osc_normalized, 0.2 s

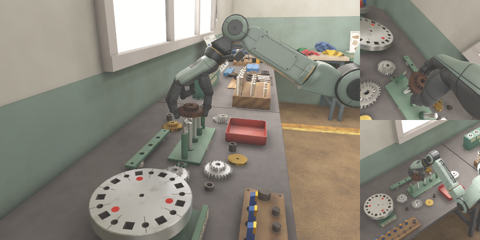R 630 80 137, 0 0 -100, 92 40 0, 62, tips 19 16 149, 30 99 150, 8 96 149, -14 51 67. Base. Camera 417 767 395, 32 -87 -37, -94 -34 -1

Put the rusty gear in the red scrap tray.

[-0.115, -0.140, 0.023, -0.003, 0.003, 0.110, 0.17, 0.000, 0.000, 0.000, 0.000, 0.000, 0.000, 0.000, 0.000, 0.000, 0.000, 0.000, 0.000, 0.000, 0.000, 0.000]
